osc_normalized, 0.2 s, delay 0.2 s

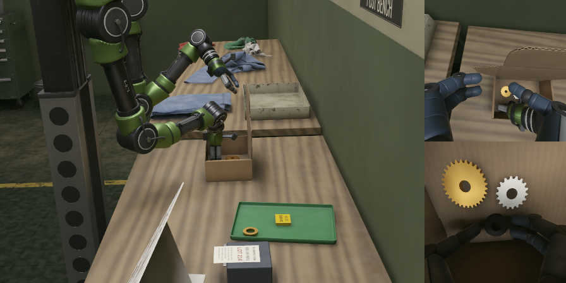R 371 155 3, 0 0 -100, 1 -100 0, 45, tips 0 -31 128, 12 32 130, -12 30 130. L 457 250 265, 58 1 -81, -1 -100 -2, 40, tips 0 29 129, 12 -28 130, -12 -28 131. Base. Camera 424 -1780 819, -3 94 -35, 100 2 -5

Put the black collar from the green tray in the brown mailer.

[0.000, 0.001, 0.121, 0.000, 0.000, 0.000, 0.22, 0.000, 0.000, 0.000, 0.000, 0.000, 0.000, 0.000, 0.000, 0.000, 0.000, 0.000, 0.000, 0.000, 0.000, 0.000, 0.35, 0.000, 0.000, 0.000, 0.000, 0.000, 0.000, 0.000, 0.000, 0.000, 0.000, 0.000, 0.000]
